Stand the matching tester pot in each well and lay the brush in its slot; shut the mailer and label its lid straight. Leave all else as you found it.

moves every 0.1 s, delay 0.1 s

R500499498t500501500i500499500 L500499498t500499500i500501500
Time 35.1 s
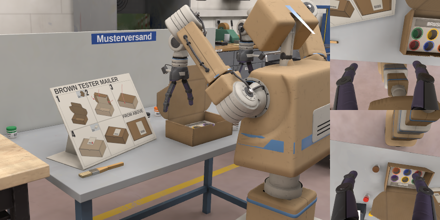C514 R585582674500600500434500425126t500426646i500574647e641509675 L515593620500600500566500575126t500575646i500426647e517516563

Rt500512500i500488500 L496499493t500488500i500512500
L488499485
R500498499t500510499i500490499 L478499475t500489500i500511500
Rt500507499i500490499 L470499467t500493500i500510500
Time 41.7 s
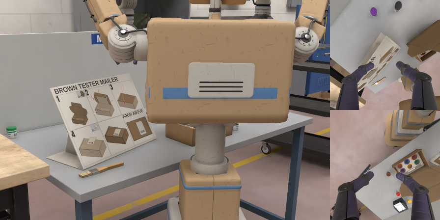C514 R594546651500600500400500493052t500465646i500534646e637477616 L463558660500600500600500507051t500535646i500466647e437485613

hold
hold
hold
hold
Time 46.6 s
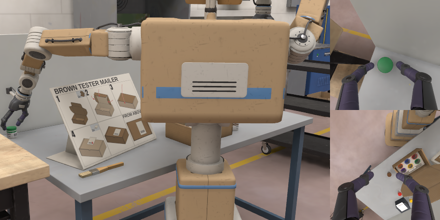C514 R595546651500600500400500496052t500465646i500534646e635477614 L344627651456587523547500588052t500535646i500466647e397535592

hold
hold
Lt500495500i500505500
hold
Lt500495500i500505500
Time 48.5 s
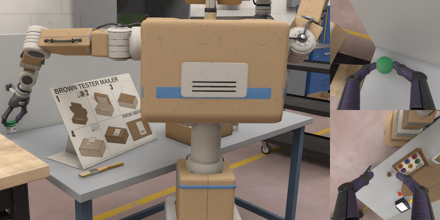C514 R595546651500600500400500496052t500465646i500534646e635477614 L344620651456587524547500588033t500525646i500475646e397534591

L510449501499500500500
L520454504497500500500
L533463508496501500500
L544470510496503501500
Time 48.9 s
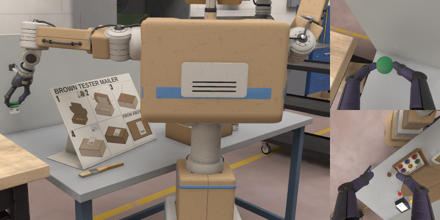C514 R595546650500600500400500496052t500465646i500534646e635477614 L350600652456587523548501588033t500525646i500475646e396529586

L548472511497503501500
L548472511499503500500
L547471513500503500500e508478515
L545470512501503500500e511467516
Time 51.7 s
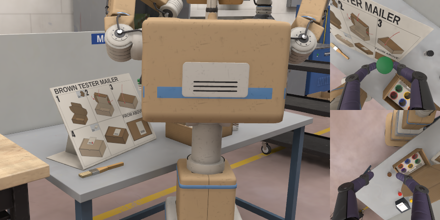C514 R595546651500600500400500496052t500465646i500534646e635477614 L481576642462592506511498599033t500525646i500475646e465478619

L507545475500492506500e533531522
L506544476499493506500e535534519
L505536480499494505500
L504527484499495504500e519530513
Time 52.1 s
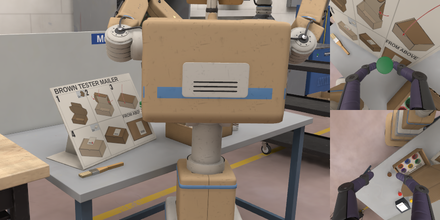C514 R595546651500600500400500496052t500465646i500534646e635477614 L484596632452588500499500600033t500525646i500475646e479492630

L502514491500497502500e509519508
hold
hold
hold
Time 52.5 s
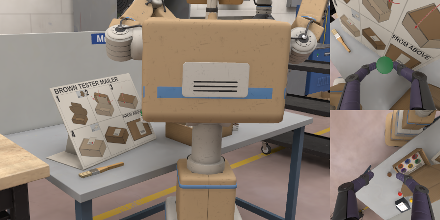C514 R595546651500600500400500496052t500465646i500534646e635477614 L485602629450586498495500600033t500525646i500475646e484500633

L499499499
hold
L498499498
L497500498
hold
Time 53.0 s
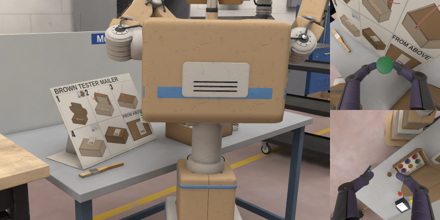C514 R595546651500600500400500496052t500465646i500534646e635477614 L484602629450587498496500600033t500525646i500475646e484500633

hold
hold
B501498494
B503492480
B506484464
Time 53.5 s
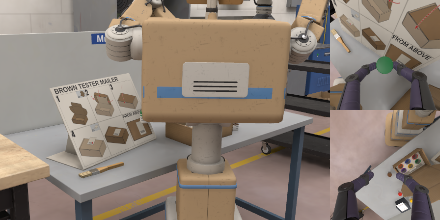C514 R596546650500600500400500497052t500465646i500534646e636477614 L485602629450587498496500600033t500525646i500475646e485501634

B508478450
B509474440
B510472435
B510472435
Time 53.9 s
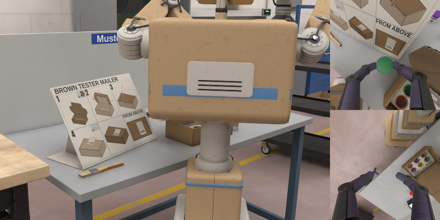C514 R616546645500600500401500511052t500465646i500534646e651477602 L503602639450587505510500599033t500525646i500475646e504501644

B509475442
B508478452
B506485467
B503493483
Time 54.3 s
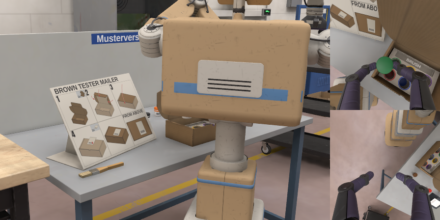C514 R640546633500600500404500528052t500465646i500534646e666477586 L528602648452586514528500596033t500525646i500475646e528501652

hold
hold
hold
hold
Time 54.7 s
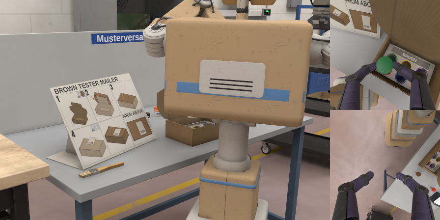C514 R642546631500600500405500531052t500465646i500534646e668477583 L531602649452587515530500595033t500525646i500475646e533501654

hold
hold
hold
L494499507
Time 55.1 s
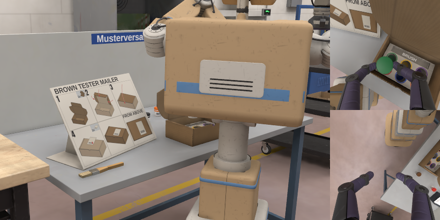C514 R643546631500600500405500531052t500465646i500534646e668477583 L532602649452586515530500595033t500525646i500475646e533501653

L490500515
L488504520
L488509520
L491515513
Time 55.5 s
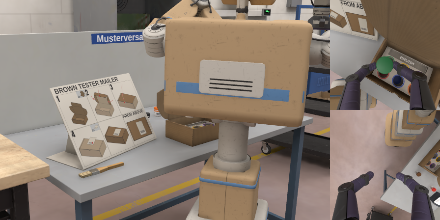C514 R643546631500600500405500531052t500465646i500534646e668477583 L528603655452587515530500595033t500525646i500475646e529501656

L496521504
L499521499
L499519499
L499510499
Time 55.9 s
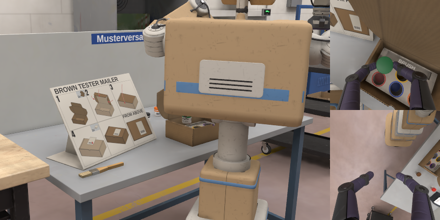C514 R643546631500600500405500531052t500465646i500534646e668477583 L526612658452586515530500595033t500525646i500475646e530508659

hold
hold
hold
hold
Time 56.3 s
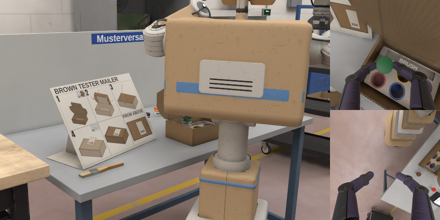C514 R643546631500600500405500531052t500465646i500534646e668477583 L526615658452586515530500595033t500525646i500475646e531511660

hold
hold
L500498499
hold
L499499499
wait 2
L499507499
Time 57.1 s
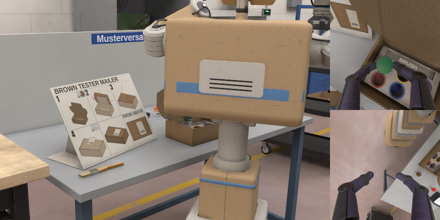C514 R643546631500600500405500531052t500465646i500534646e668477583 L526615658452587515530500595033t500525646i500475646e531511659

L499515499
L499518500
L499517500e498521507
L499516499
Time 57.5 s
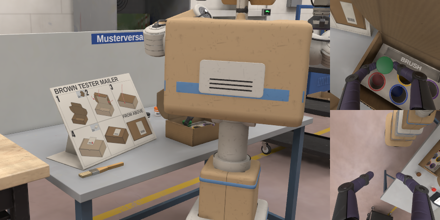C514 R643546631500600500405500531052t500465646i500534646e668477583 L526621658452586515530500595033t500525646i500475646e532516660

L498515499t500488496i500518494
L499508499t500496499i500506499
Lt500501500i500499500
Lt500503500i500497500
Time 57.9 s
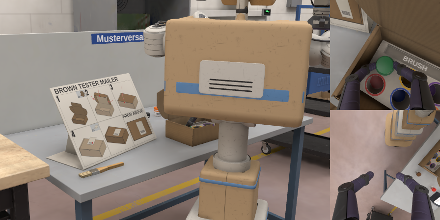C514 R643546631500600500405500531052t500465646i500534646e668477583 L526626658452586515530500595034t500526646i500474647e532522661

Lt500504500i500496500
hold
Li500497500
hold
Li500497500
hold
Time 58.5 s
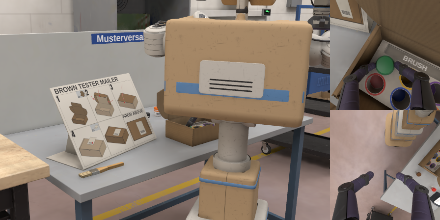C514 R643546631500600500405500531052t500465646i500534646e668477583 L527626658452587515530500595043t500530646i500470646e532522661

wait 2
L499497499
L499485499
L499472500t500504500i500497500
L499461500500499499500
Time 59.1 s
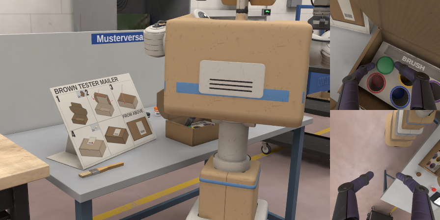C514 R643546631500600500405500531052t500465646i500534646e668477583 L527622658452587515530500595044t500530646i500469646e532520661

L500454501499497499500t500504500
L502456502497492497500
L503459504495486495500
L504460506495484493500
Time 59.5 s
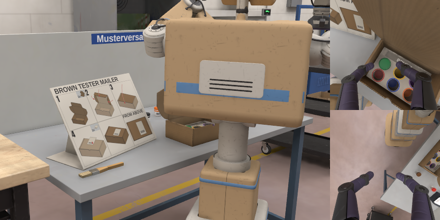C514 R643546631500600500405500531052t500465646i500534646e668477583 L528604659455589509522501597051t500534646i500466646e524505661

L506458507495484492500e471467493
L508453508496485491500e474463486
L510450509499488490500e474467485
L511449511502493489500e475472484
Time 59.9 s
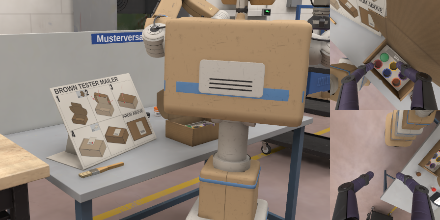C514 R643546631500600500405500531052t500465646i500534646e668477583 L531585662467594495500505600051t500534646i500466646e510491658

L511449513504498489500e479475482
L509451514506503489500e479477480
L504454516509507489500
L493463518510510490500
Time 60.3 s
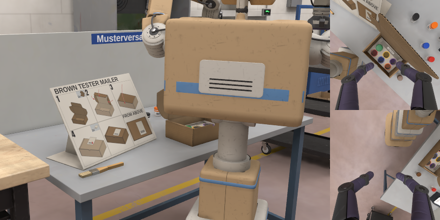C514 R643546631500600500405500531052t500465646i500534646e668477583 L536564669484599503500497600051t500534646i500466646e499479650

L481472520509511491500
L466483522506510492500
L455491524504508492500
L451497524501505494500
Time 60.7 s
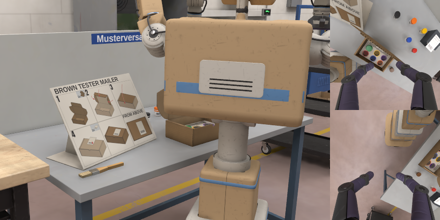C514 R643546631500600500405500531052t500465646i500534646e668477583 L526553678499599515514485598051t500534646i500466646e481475644

L450500523498501496500e464513496
L452503523494497497500e477511499
L453507523492495498500
L455515523490493501500
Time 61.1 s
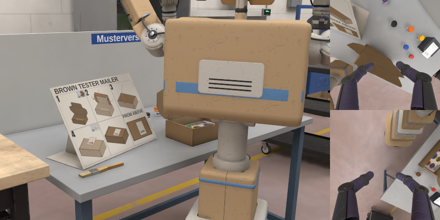C514 R643546631500600500405500531052t500465646i500534646e668477583 L505554689507599509514490599051t500534646i500466646e463481642

L459524521490493503500
L466533517491494504500
L471540514492495505500
L473544512493496506500
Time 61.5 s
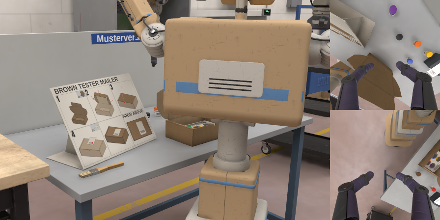C514 R643546631500600500405500531052t500465646i500534646e668477583 L487567697504600494505506600051t500534646i500466646e463488649

L474545511495497506500
L473545511498497506500
L472542511500498505500
L468540510502499505500
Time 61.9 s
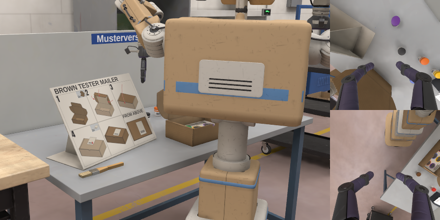C514 R643546631500600500405500531052t500465646i500534646e668477583 L475587702497599487500513599051t500534646i500466646e466500659

L464536510505499506500
L461531509506499506500e486528503
L459528508506499506500e483531500
L459526506507499506500e482527497
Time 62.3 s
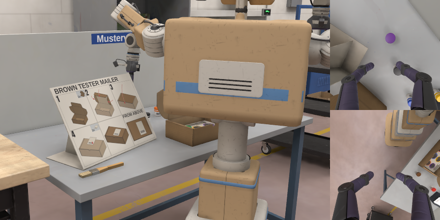C514 R643546631500600500405500531052t500465646i500534646e668477583 L458602707490599492498508600051t500534646i500466646e461512661

L463523505507499506500e484524496
L475519504505499504500e490521498
L488516501503499502500e496515500
L497509500e499509501
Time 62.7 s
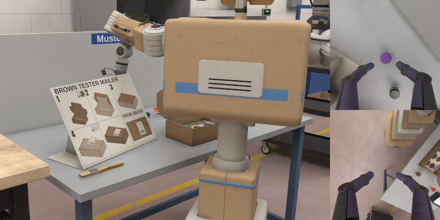C514 R642546631500600500405500531052t500465646i500534646e668477583 L444613709483599498496501600051t500534646i500466646e455523660

L500502499
hold
hold
hold
hold
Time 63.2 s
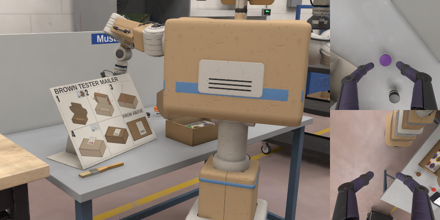C514 R643546631500600500405500531052t500465646i500534646e668477583 L444615709483599499496500600051t500534646i500466646e454525660

L502497499
L503497498
hold
hold
L501507499
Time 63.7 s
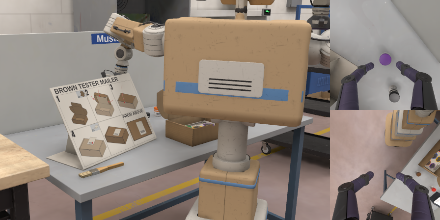C514 R643546631500600500405500531052t500465646i500534646e668477583 L444614709483599499495500600051t500534646i500466646e454524660

L501517499
L501522499
L501521499
L501519499
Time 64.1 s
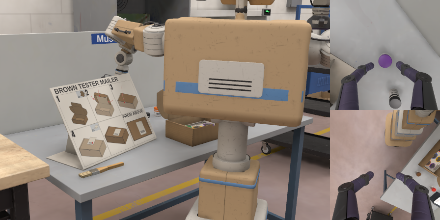C514 R643546631500600500405500531052t500465646i500534646e668477583 L444621709483599499496500600051t500534646i500466646e455528661

L501514498e504514502
L501507498e502511501
hold
hold
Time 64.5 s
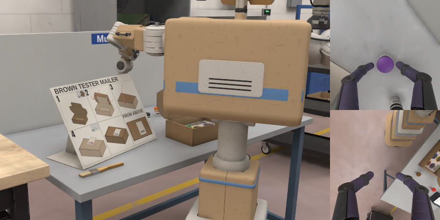C514 R643546631500600500405500531052t500465646i500534646e668477583 L444628709483599499495500600051t500534646i500466646e456533662

L501498499t500495500i500505500
hold
Lt500495500
Lt500495500i500505500
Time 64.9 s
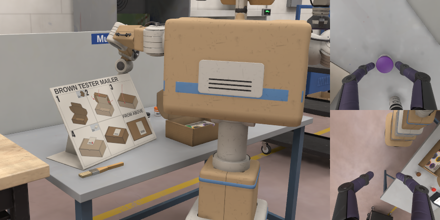C514 R643546631500600500405500531052t500465646i500534646e668477583 L444628709483599499496500600045t500531646i500469646e456534662

Lt500495500i500505500
Lt500495500
Lt500499500i500500501
Lt500494498i500508498
Lt500489496i500518494
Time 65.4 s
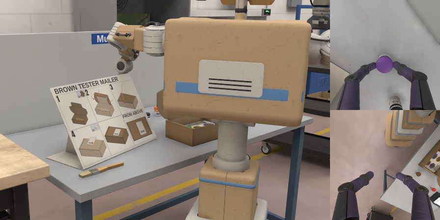C514 R643546631500600500405500531052t500465646i500534646e668477583 L444628709483599499496500600037t500526646i500473647e456534662

Lt500485495i500524492
hold
Lt500485495
Lt500487496i500519494
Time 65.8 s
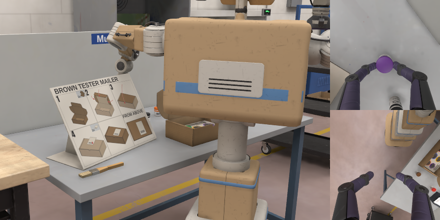C514 R643546631500600500405500531052t500465646i500534646e668477583 L444628709483599499496500600033t500525646i500475646e456534662

Lt500492498i500512497
Lt500493499i500510498
L501495498
L501484498t500493498
L500470498
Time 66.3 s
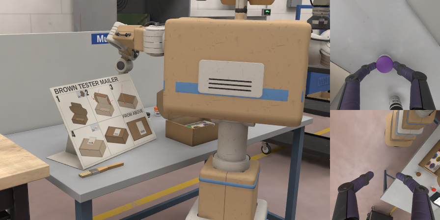C514 R643546631500600500405500531052t500465646i500534646e668477583 L445627709483599499496500600034t500525646i500474647e456533662

L500457498
L502448498500501500500t500492497i500513496
L508446499499502500500t500490497i500516495
L515448500498504500500t500488496i500518494e512472502
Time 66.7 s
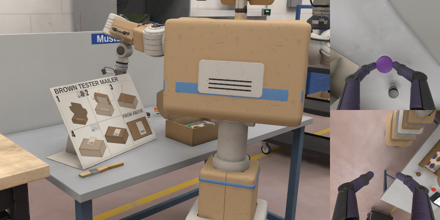C514 R643546631500600500405500531052t500465646i500534646e668477583 L445608709483599500497499600034t500525646i500474647e453524659

L526451501499507500500t500487496i500520493e517466503
L533456500500509500500t500485495i500522492e517467501
L537458497503509500500i500523492e510469495
L538459496508507501500e503470489
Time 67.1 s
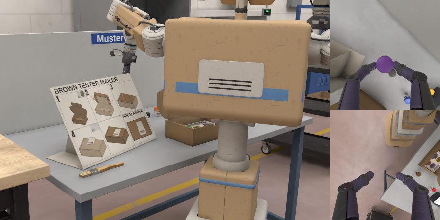C514 R643546632500600500405500531052t500465646i500534646e668477583 L457588711483599502508499600033t500525646i500475646e457511659

L537461493512506500500e496474485
L538461491515505500500e492479483
L537463490516504499500e494480483
L536463488517503498500e496479482
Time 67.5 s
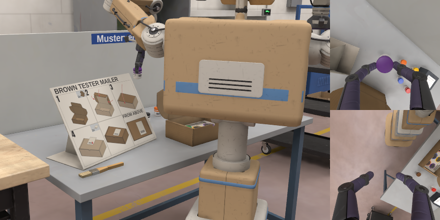C514 R643546631500600500405500531052t500465646i500534646e668477583 L473571709483596523516479596033t500525646i500475646e455499651

L536464485517502497500e497481483
L537465483516502496500
L538468480512501494500
L541472476507500491500e509480488
